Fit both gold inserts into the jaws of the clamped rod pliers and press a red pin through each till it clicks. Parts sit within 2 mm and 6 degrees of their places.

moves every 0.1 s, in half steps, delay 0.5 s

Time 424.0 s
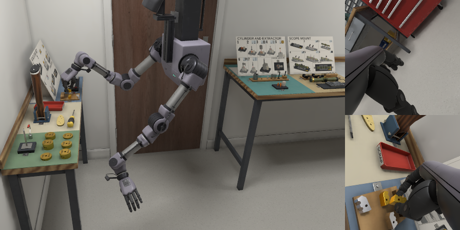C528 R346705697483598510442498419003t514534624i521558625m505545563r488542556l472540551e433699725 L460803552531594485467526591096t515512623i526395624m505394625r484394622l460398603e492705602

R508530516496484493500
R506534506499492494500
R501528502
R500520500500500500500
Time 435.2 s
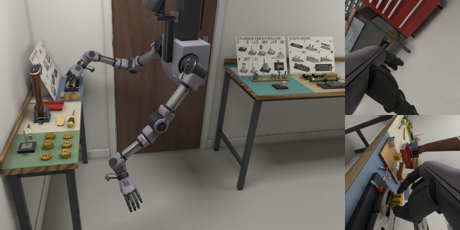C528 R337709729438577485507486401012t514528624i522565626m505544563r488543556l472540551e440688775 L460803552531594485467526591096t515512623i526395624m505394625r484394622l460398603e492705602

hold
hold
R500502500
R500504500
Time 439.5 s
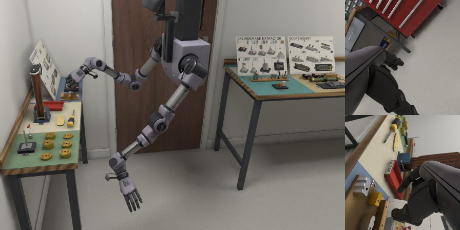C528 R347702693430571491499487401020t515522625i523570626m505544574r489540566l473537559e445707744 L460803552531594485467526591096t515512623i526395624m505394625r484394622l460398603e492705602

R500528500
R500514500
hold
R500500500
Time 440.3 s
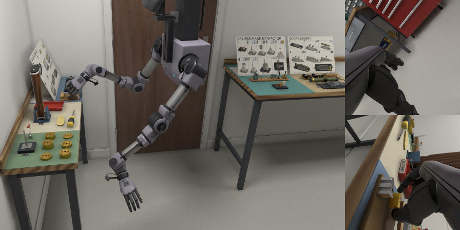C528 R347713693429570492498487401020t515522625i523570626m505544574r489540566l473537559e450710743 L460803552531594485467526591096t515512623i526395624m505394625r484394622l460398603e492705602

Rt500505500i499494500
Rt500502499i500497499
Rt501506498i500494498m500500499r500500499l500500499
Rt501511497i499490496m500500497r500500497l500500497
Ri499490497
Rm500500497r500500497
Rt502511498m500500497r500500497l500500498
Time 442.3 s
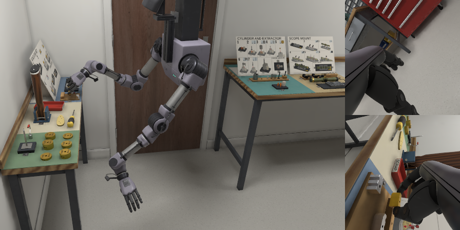C528 R346706696429570491499487401013t514527624i522565625m505544564r488542557l473539552e448708746 L460803552531594484467526591096t515512623i526395624m505394625r484394622l460398603e492705602

R485504574500492500500
R491516543
R497524515
R500518500
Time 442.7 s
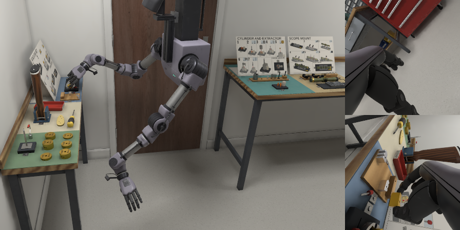C528 R342704717431571487506487401013t514527624i522565625m505545563r488543555l472540551e445696769 L460803552531594485467526591096t515512623i526395624m505394625r484394622l460398603e492705602

hold
hold
hold
hold
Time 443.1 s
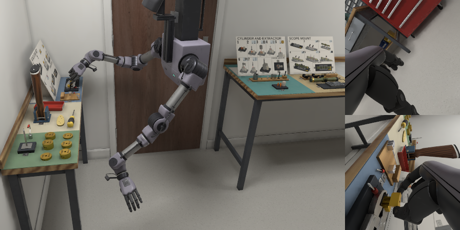C528 R339705730431571484510487401013t514527624i522565625m505545563r488543555l472540551e445685782 L460803552531594485467526591096t515512623i526395624m505394625r484394622l460398603e492705602

hold
R502506499497504499500
R503510501496506497500
R503512501
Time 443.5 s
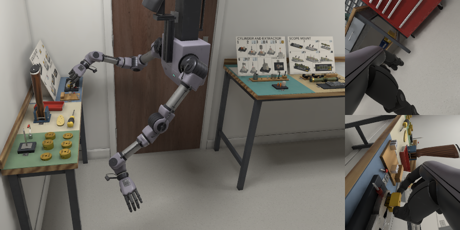C528 R340707729431571484510487401013t514527624i522565625m505545563r488543555l472540551e445686781 L460803552531594485467526591096t515512623i526395624m505394625r484394622l460398603e492705602

R500508500
R498508501
R500506500
R500506500
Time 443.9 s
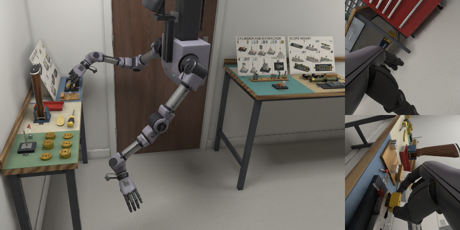C528 R340708729431571484508486401013t514527624i522565625m505545563r488543555l472540551e445686782 L460803552531594484467526591096t515512623i526395624m505394625r484394622l460398603e492705602

R500506500
hold
hold
hold
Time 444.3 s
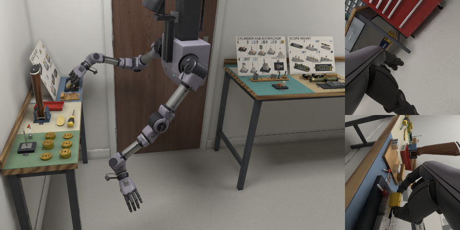C528 R340709730432571485507486401013t514527624i522565625m505545563r488543555l472540551e446687781 L460803552531594484467526591096t515512623i526395624m505394625r484394622l460398603e492705602

R502502499
R502504499
hold
R503506501
Rt504511498
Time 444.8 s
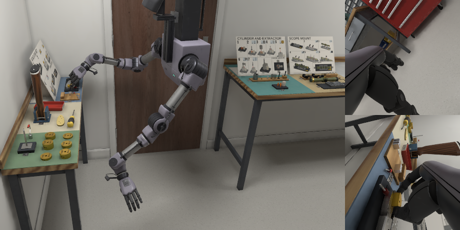C528 R340710729432571485507486401013t514527624i522565625m505545563r488543555l472540551e446688781 L460803552531594485467526591096t515512623i526395624m505394625r484394622l460398603e492705602

hold
hold
Rt503505499i500494499
Rt500500499i500499500
Rt500499500i500501500
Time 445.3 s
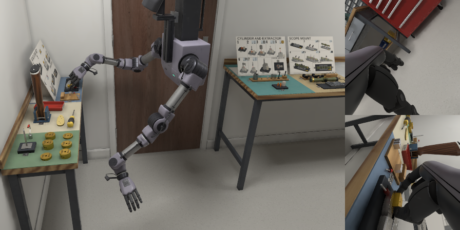C528 R340711729431571485507486401013t513527624i522565625m505545563r488543555l472540551e446688781 L459803552531594485467526591096t515512623i526395624m505394625r484394622l460398603e492705602

Rt500499500
Rt501499500i500501500
Rt501499500i500502500
Rt501497500i500504500
Rt501496500i500505500
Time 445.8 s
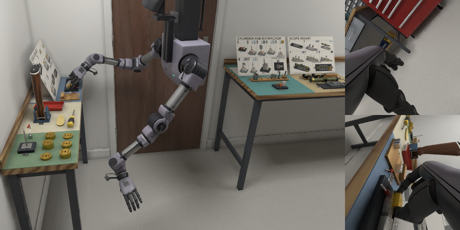C528 R340711729431571485507486401014t513527624i522566626m505545563r488543555l472540551e447688781 L459803552531594485467526591096t515512623i526395624m505394625r484394622l460398603e492705602

hold
Rt502497500
Ri500499500
Rt503498501
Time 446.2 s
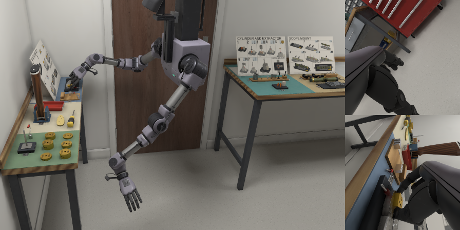C528 R340711730432571484507486401016t512525624i522566626m505545563r488543555l472540551e447688781 L459803552531594485467526591096t515512623i526395624m505394625r484394622l460398603e492705602

R500490500t503498501
R500472500499502498500
R493456499501508493500m500500501r500500501
R478448496503516480500t500501500m500499505r500498505l500499504
R460446492505522468500t500502500i500501500m500500506r500497506l501497505
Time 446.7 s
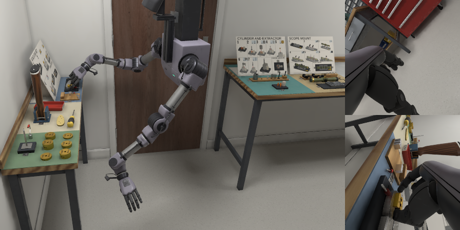C528 R340711729432571485507486401021t512522623i523571626m505545563r488543555l472540551e447688781 L459803552531594484467526591096t515512623i526395624m505394625r484394622l460398603e492705602

R449446489505530459500m500500506r500497507l501498506
R444448489503534455500m500500506r500499506l500499505
R445448491501536452500m500499505
R446450492499536451500l500500502
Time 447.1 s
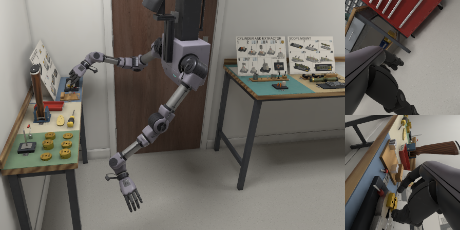C528 R340706730433573486505486401022t515521624i523570626m505545563r488543555l472540551e445686781 L460803552531594485467526591096t515512623i526395624m505394625r484394622l460398603e492705602

R446450492495536453500m500500502
R452454491494534458500r500500501
R460462494494528467500
R470472498494522476500
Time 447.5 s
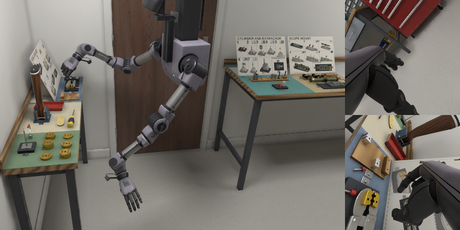C528 R331696729453588499483490402020t515522624i523571626m505544570r489539563l473538557e429685762 L460803552531594484467526591096t515512623i526395624m505394625r484394622l460398603e492705602

R479480500495516482500
R489488497499508489500
hold
hold
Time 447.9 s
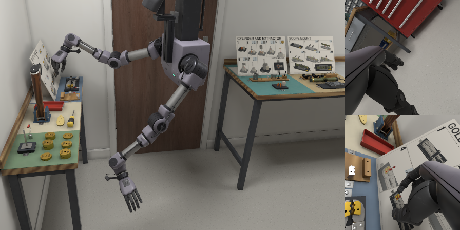C528 R321687727486599503457496410020t515522624i523571626m505544574r489540566l473538559e412665742 L459803552531594484467526591096t515512623i526395624m505394625r484394622l460398603e492705602

hold
hold
hold
R508508498499492503500t501502500i500498500
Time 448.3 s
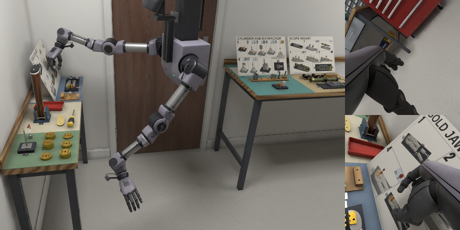C528 R318682727500600499446500416020t515522624i523571626m505544574r489540566l473538559e407641734 L460803552531594484467526591096t515512623i526395624m505394625r484394622l460398603e492705602

R520520494501482506500t500505500i499495500
R535534488500468509500t500508500i499492500
R544540485499458512500t500504500i500495500
R550548483499450514500t500504500i499495500
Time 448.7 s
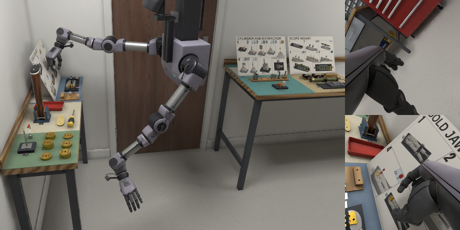C528 R318682727500600500446500416020t515522624i523571626m505544574r489540566l473538559e406639734 L460803552531594485467526591096t515512623i526395624m505394625r484394622l460398603e492705602

R556554482497446515500t500504500i499496500
R558556481494444514500
R559558482494442514500i500497499
R558556481492442515500t501506498i500492497m500500498r500500498l500500499
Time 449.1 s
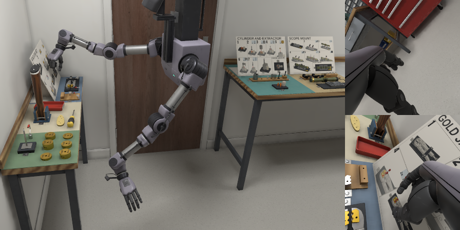C528 R321686725496600500457499410013t515527624i522566626m505544574r489540566l473538559e408653736 L460803552531594485467526591096t515512623i526395624m505394625r484394622l460398603e492705602

R557554483490444515500t500501500i500499500m500499500r500501500l500500501
R549548485490450510500t501504499i500497499m500500499r500500499l500500499
R539542488490458507500t500506498i499495498m500500497r500500497l500500498
R527528490493470504500t499498501i500503501m500500501r500500501l500500501
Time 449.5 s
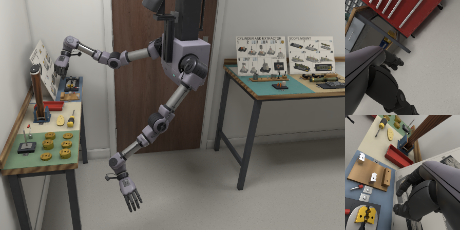C528 R331696721485599496493495400006t515532624i522561626m505544574r489540566l473538559e414670743 L460803552531594485467526591096t515512623i526395624m505394625r484394622l460398603e492705602

R520518494495480503500t499496501l500500501
R512510496
hold
hold
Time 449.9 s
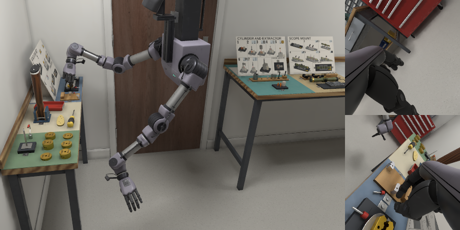C528 R343707717479596484532491406000t515535624i521557625m505543574r489540566l473538559e419679747 L460803552531594485467526591096t515512623i526395624m505394625r484394622l460398603e492705602

hold
hold
hold
R510514506
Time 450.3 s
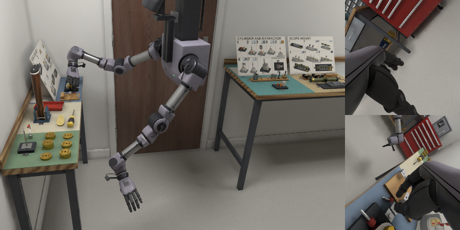C528 R347711715479595477547489412003t515534624i522559625m505543574r489540566l473538559e421681748 L460803552531594485467526591096t515512623i526395624m505394625r484394622l460398603e492705602

R519526510
R518530508
R508524502
R500514500
hold
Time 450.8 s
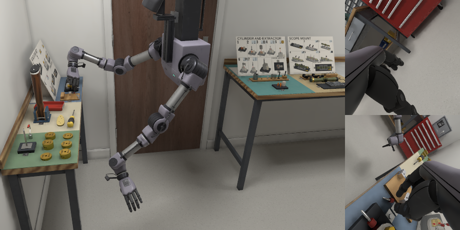C528 R347711715480595477547488412003t515533624i522560626m505543575r489540566l473538559e421681748 L460803552531594485467526591096t515512623i526395624m505394625r484394622l460398603e492705602

hold
Rt500498501
Rt500499501i500498500
Rt500503501i499495500
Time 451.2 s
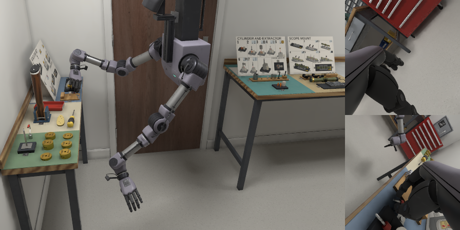C528 R350717717480595477547488412003t514534624i522560626m505543575r489540566l473538559e424684750 L460803552531594485467526591096t515512623i526395624m505394625r484394622l460398603e492705602

hold
Rt500504500i499494500
Rt501505500i500494500
Rt501505500
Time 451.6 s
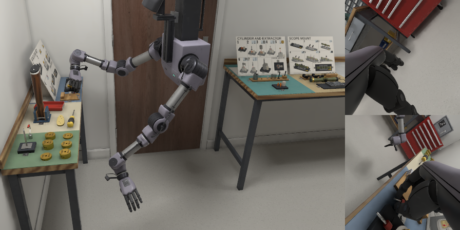C528 R350717717480595477546489412002t515535624i522560626m505543575r489540566l473538559e424684750 L460803552531594485467526591096t515512623i526395624m505394625r484394622l460398603e492705602

hold
Rt501505498i499493498m500500499r500500499l500500499
Rt501506497i499492497m500500497r500500497l500500497
Rt501506498
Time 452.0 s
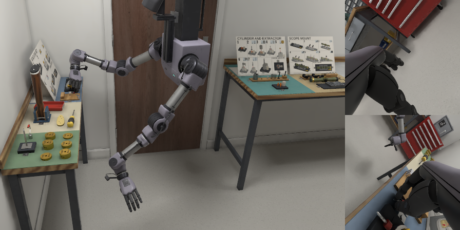C528 R350717717479595477546489412000t514537625i521555626m505543575r489540566l473538559e424684750 L459803552531594485467526591096t515512623i526395624m505394625r484394622l460398603e492705602

Rm500500497r500500497
Rm500500497r500500497l500500498
Rm500500497
Rm500500497r500500497l500501498
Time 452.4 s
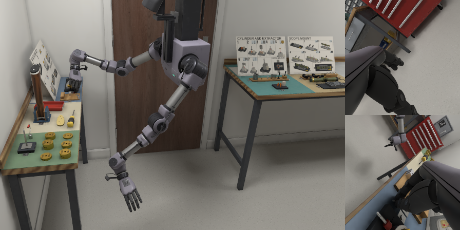C528 R350717717480595477547489412000t514541625i521551626m505543574r489540566l473538559e424684750 L459803552531594485467526591096t515512623i526395624m505394625r484394622l460398603e492705602

R503504501500496500500
R504504503500494500500m500501498r500501498l500501499
R506504503500492500500
R507504505500490500500
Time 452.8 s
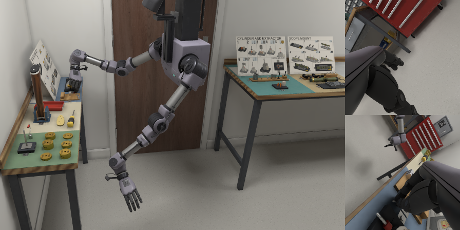C528 R350717717480595477547488412000t514543624i521549625m505543571r489540562l473538556e424684750 L460803552531594485467526591096t515512623i526395624m505394625r484394622l460398603e492705602

R511504508502488499500
R512504510502486499500
R511504508500488500500
R511504508500488500500
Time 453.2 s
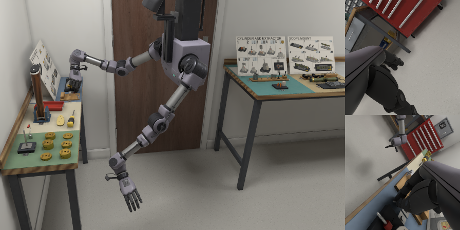C528 R350717717480595476548488413000t513543624i521549625m505544567r489541559l473539554e424684750 L460803552531594485467526591096t515512623i526395624m505394625r484394622l460398603e492705602

R510504506502490499500
R507504505502492499500
R506504503500494500500
R506504503499496498500
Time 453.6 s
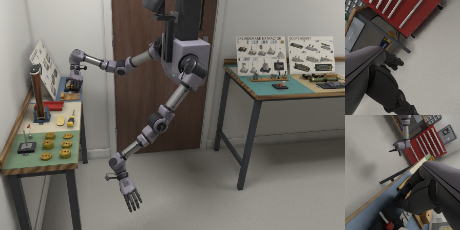C528 R352717718482595475555489417000t512542624i521549625m505544567r488541559l473539554e423683750 L459803552531594485467526591096t515512623i526395624m505394625r484394622l460398603e492705602

hold
R504504503502498499500t503503499i500497499
Rr500500501
Rt503503499m500500501
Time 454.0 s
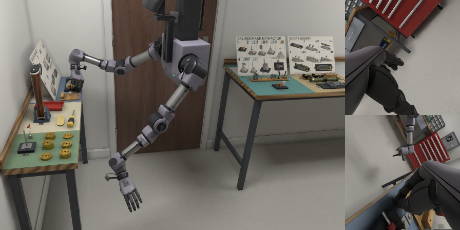C528 R353717719483595474561489421000t512542624i521549625m505544567r488541559l473539554e422683749 L459803552531594484467526591096t515512623i526395624m505394625r484394622l460398603e492705602

R501500502t503502499i500498499l500500501
R501486502500502500500t502502499i500499499m500499502r500500502
R500470500498504501500t502503499i500498499l500500502
R494472497492514506500m500500501l500500501
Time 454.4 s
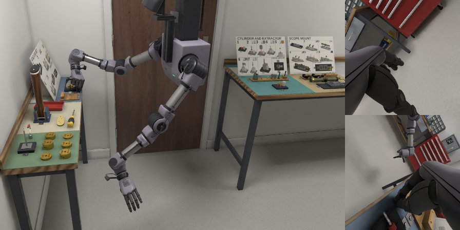C528 R354717719484595473562488423000t512542624i521549625m505544567r488541559l473539554e422682749 L459803552531594485467526591096t515512623i526395624m505394625r484394622l460398603e492705602

R488482490484528513500r500499500
R487496489478538518500r500500499l500500499
R486498487476544522500m500500499
R485500485476546524500
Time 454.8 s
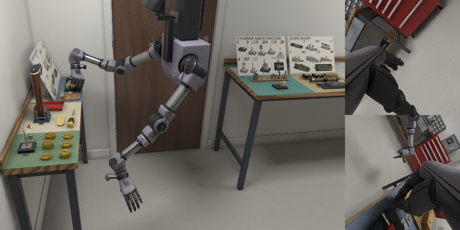C528 R354715719484595473562489422000t512541624i521549625m505544568r488541561l473539555e422682750 L460803552531594484467526591096t515512623i526395624m505394625r484394622l460398603e492705602

R484500483479546525500t502502499i500498499
R485500485483540523500
R489500488485532519500
R491500491490524515500
